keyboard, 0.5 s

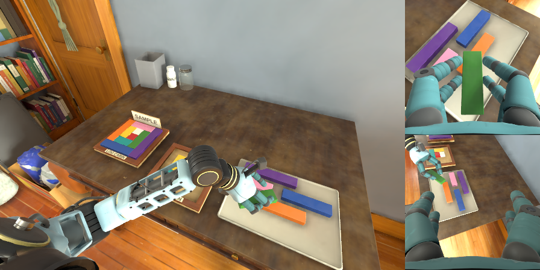R 466 238 226, -52 60 61, 68 -14 72, 112, tips 19 -66 131, 19 66 131, -19 66 131, -19 -66 131. L 159 481 287, 70 70 12, 17 0 -99, 29, tips 19 22 131, 19 -23 131, -19 -24 132, -19 24 132. Base. Camera 582, 0 67 74, 100 0 0

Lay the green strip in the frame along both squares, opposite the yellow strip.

L> a67 w49 q20 middle 0 2 -1 ring 0 -1 -1
